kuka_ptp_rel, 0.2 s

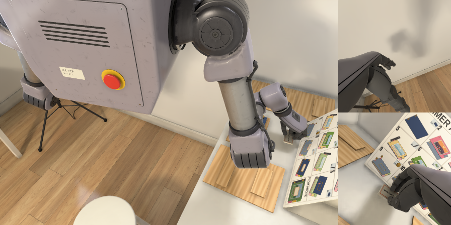R joints -10 19 86 -18 -81 100, 323 -509 804, 0 0 -100, -7 -100 0, 17, tips 16 32 123, 22 60 123, 5 68 126, -12 43 57, -28 40 51. L joints 0 21 100 19 -62 4, 487 386 893, 0 0 -100, -100 0 0, 96, tips 15 12 123, 26 -105 124, 5 -106 125, -16 -106 122, -40 -102 103. Torso joints 644. Base. Camera -405 -270 1619, 65 23 -73, 29 -96 -5

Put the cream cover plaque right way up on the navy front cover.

R: PTP_REL {A1 -3.60, A2 0.25, A3 3.85, A4 -0.61, A5 5.82, A6 -7.80}
R: GRIP(2.1)
R: SET_ring({ring_x -0.1, ring_y 0.1, ring_z -1.0})
